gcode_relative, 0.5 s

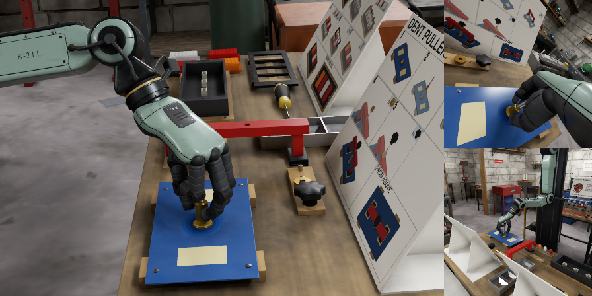R 461 -184 56, -1 -1 -100, 58 -82 0, 23, tips 20 34 148, 31 77 150, 8 77 149, -14 48 78. Camera 262 -1073 534, 24 89 -39, 96 -28 -5

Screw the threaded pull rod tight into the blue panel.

G91 G1 X-0.1 Y-0.7 Z-0.1 A0.3 B0.0 C27.1 S23.0
